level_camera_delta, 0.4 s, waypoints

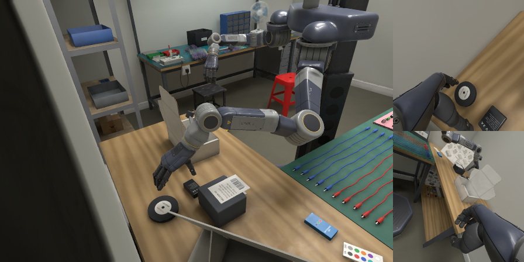R 68 483 1294, -2 100 -8, -23 -8 -97, 29, tips 15 25 124, 21 69 126, 4 68 125, -13 69 121, -28 71 109. L -105 524 551, -1 100 2, 96 0 30, 96, tips 15 12 123, 21 -102 126, 4 -106 125, -13 -107 121, -28 -104 103. Base. Camera 637, -4 54 84, 100 7 0

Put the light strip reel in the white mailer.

R500500500500500500499t501499500i500500500m500500499r500500500l500499500 L444540467497456498500t500500500i500496498m500500500r500500500l500499499 B500500500
